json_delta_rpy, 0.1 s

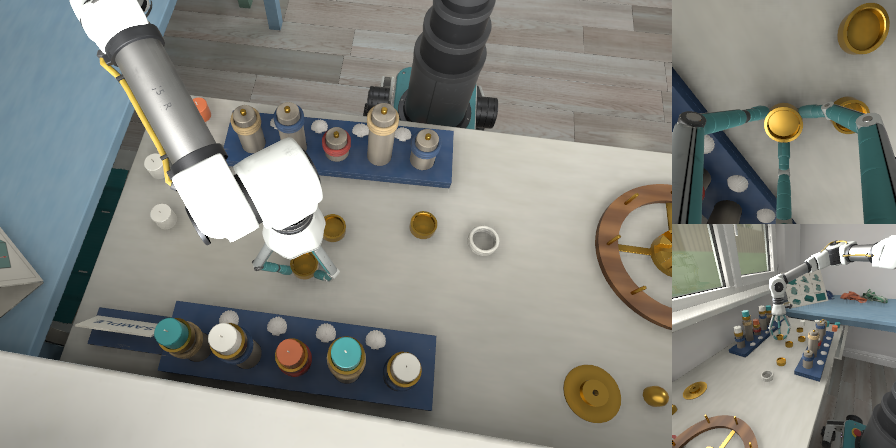R 581 -234 28, 0 0 -100, -51 86 0, 40, tips 0 -27 199, 23 13 199, -23 14 199. Base. Camera 812 -128 779, -38 -8 -92, -14 99 -3

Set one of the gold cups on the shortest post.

{"arm": {"position": {"x": -18.6, "y": 2.1, "z": 12.1}, "grip": 0.15}}
